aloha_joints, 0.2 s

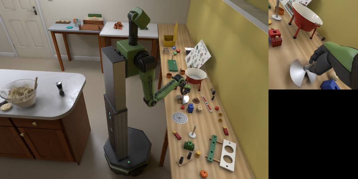R joints 3 1 117 -84 2, 483 -163 94, 0 0 -100, 100 -3 0, 6, tips 15 34 124, 24 56 125, 6 55 126, -10 40 66. Torso joints 825. Base. Camera -482 -1034 1116, 36 69 -63, 89 -46 2
[0.058, 0.022, 2.048, -1.461, 0.037, 0.06, 0.015, 0.034, 0.124, 0.024, 0.056, 0.125, 0.006, 0.055, 0.126, -0.010, 0.040, 0.066, 0.825, 0.000, 0.000, 0.000]

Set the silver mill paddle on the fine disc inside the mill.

[0.058, 0.022, 2.048, -1.461, 0.037, 0.00, 0.015, 0.043, 0.123, 0.023, 0.052, 0.124, 0.006, 0.055, 0.125, -0.010, 0.040, 0.064, 0.825, 0.000, 0.000, 0.000]
